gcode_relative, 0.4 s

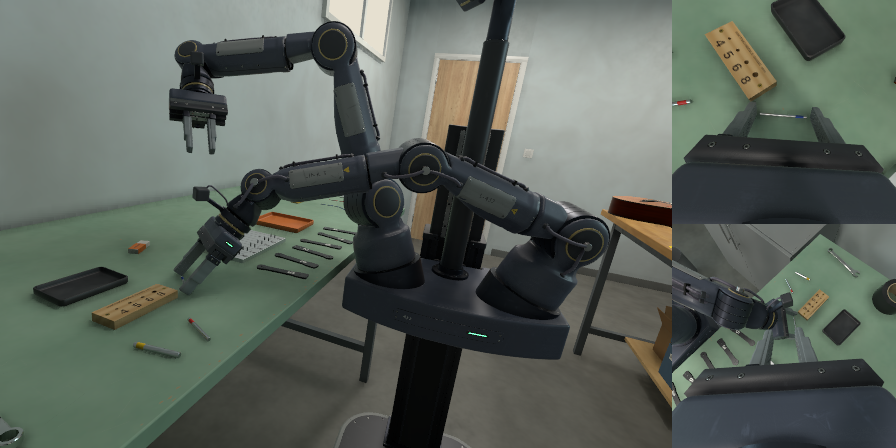R 241 -534 257, 49 43 -76, 67 -74 1, 31. L 334 -499 16, 46 -45 -77, -70 -71 0, 78. Camera 886 -66 331, -93 -25 -26, -28 95 11

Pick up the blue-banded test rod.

T1 G91 G1 X-0.3 Y0.0 Z0.1
T2 G91 G1 X0.1 Y0.1 Z-1.1 A0.0 B-0.1 C-0.1 S38.1
